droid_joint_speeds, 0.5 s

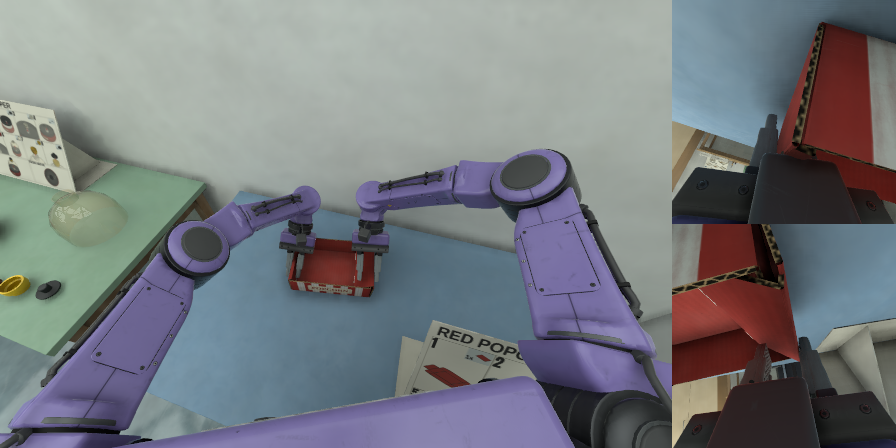R joints 103 21 41 81 -4 -93 74, 412 -140 69, -65 13 -75, -26 -96 6, 35. L joints 86 -8 45 41 -6 -119 67, 472 66 30, -56 26 -78, -25 -96 -14, 18. Torso joints 827. Base. Head -8 52. Camera 122 -10 686, 61 -9 -79, -14 -99 0

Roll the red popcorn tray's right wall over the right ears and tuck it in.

[-0.05, -0.06, -0.04, -0.06, -0.01, 0.01, 0.02, 0.63, 0.00, 0.00, 0.00, 0.00, 0.00, 0.00, 0.00, 0.83, 0.000, 0.000, 0.000, 0.000, 0.00, 0.00]
